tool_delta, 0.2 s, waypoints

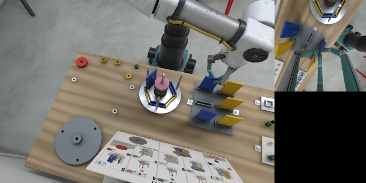R 282 630 331, 0 100 0, 25 0 97, 10, tips 0 -8 199, 12 6 199, -12 6 200. Camera 738, -3 91 41, 100 3 0

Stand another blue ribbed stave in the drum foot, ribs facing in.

R500500496500500500490t500508497i497493498m504492498
